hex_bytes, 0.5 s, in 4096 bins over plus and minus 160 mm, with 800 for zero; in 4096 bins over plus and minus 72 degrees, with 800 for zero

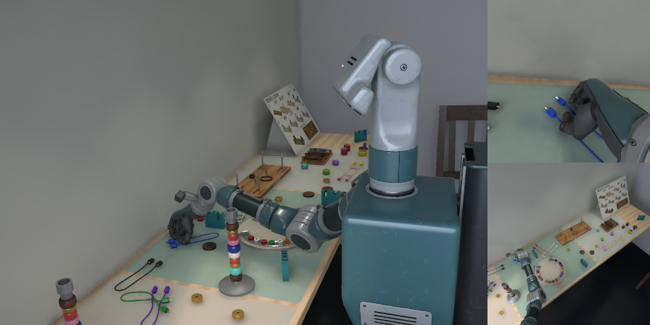R -246 703 1360, -24 95 -21, -65 0 76, 10, tips 18 29 107, 17 65 108, 6 44 74, -10 40 66, -21 39 59. Base. Camera 699, -2 32 95, 100 6 0

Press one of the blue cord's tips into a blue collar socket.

800800800800800800FFF80182D7FF810782802800800800800800800800800800800800800
